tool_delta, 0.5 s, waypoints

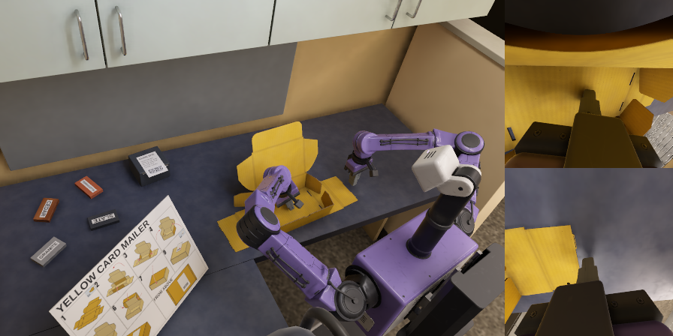R 524 1155 1120, 5 100 1, 84 -5 55, 0. L 266 1173 986, 38 90 20, 81 -43 41, 0. Base. Camera 1188, 7 71 70, 99 -11 0

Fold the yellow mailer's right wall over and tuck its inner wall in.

R504484523500500500500 L500496509501499500501 B500500500
